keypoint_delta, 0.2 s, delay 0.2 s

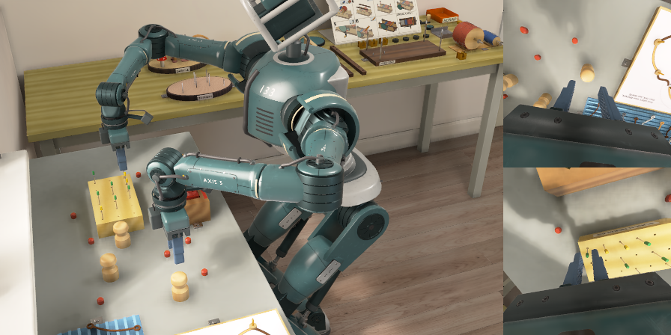R -375 880 1447, 0 100 0, 33 0 -95, 18. L -180 838 1021, 0 100 1, 34 1 -94, 44. Base. Camera 970, -1 53 85, 100 2 0

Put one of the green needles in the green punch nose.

R501500500505500482494500515 L500500500 B500500500
